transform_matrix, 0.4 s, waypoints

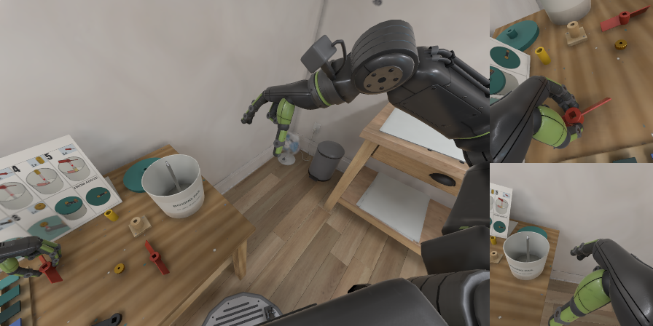R 394 -133 396, 0 39 -92, 95 28 12, 96, tips 15 -12 123, 24 105 124, 6 106 125, -10 40 66, -22 39 59. L 383 524 36, -28 -12 -95, -63 77 9, 22, tips 16 -30 124, 23 -66 125, 7 -67 125, -10 -40 61, -21 -39 55. Base. Camera 101 -19 622, 68 -18 -71, -25 -97 0
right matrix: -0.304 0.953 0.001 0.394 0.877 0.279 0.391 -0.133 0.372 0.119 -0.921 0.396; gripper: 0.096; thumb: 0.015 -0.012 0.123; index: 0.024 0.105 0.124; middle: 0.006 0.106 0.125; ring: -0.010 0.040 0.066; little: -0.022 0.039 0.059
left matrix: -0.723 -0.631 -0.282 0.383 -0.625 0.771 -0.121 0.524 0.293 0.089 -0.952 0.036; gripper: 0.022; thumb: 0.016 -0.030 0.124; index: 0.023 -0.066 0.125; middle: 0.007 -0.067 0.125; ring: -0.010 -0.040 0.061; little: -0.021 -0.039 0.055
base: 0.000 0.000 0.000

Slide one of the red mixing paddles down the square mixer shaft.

right matrix: -0.303 0.953 0.001 0.394 0.877 0.279 0.391 -0.134 0.373 0.119 -0.920 0.396; index: 0.023 0.106 0.124; ring: -0.010 0.040 0.067
left matrix: -0.723 -0.631 -0.282 0.383 -0.626 0.771 -0.121 0.524 0.294 0.089 -0.952 0.070; gripper: 0.007; thumb: 0.016 -0.044 0.120; index: 0.023 -0.059 0.123; middle: 0.006 -0.060 0.122; ring: -0.010 -0.041 0.058; little: -0.021 -0.039 0.053
base: -0.001 0.000 0.001
